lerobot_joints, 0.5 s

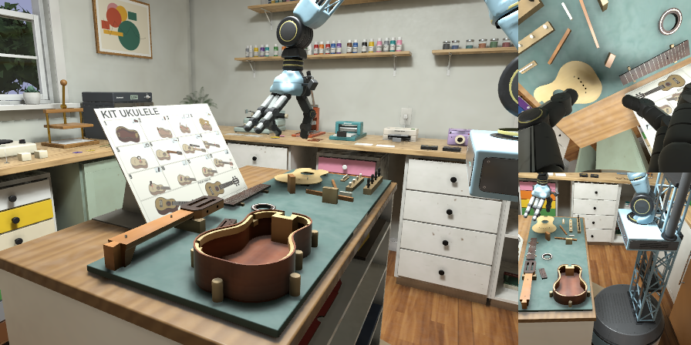R joints 21 24 14 113 -5 43 -63, 628 -89 188, 2 3 -100, 52 86 4, 73, tips 0 -58 176, 30 123 158, 0 38 168, -30 123 158. Torso joints 540. Base. Camera 197 908 307, 46 -86 -22, -88 -47 1
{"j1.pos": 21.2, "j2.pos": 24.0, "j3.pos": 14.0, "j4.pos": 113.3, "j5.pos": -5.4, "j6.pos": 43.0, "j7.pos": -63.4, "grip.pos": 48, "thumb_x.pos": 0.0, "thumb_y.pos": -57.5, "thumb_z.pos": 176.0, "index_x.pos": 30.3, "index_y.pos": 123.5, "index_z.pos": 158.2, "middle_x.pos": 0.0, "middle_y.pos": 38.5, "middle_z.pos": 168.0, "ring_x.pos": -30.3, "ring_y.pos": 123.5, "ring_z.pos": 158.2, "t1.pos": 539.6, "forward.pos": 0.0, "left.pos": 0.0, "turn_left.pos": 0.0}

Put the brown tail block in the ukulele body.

{"j1.pos": 17.3, "j2.pos": 25.6, "j3.pos": 11.0, "j4.pos": 118.3, "j5.pos": -3.8, "j6.pos": 35.1, "j7.pos": -50.9, "grip.pos": 27, "thumb_x.pos": 0.0, "thumb_y.pos": -37.6, "thumb_z.pos": 160.1, "index_x.pos": 30.3, "index_y.pos": 125.0, "index_z.pos": 157.1, "middle_x.pos": 0.0, "middle_y.pos": 23.8, "middle_z.pos": 159.8, "ring_x.pos": -30.3, "ring_y.pos": 125.0, "ring_z.pos": 157.1, "t1.pos": 539.6, "forward.pos": 0.0, "left.pos": 0.0, "turn_left.pos": 0.0}
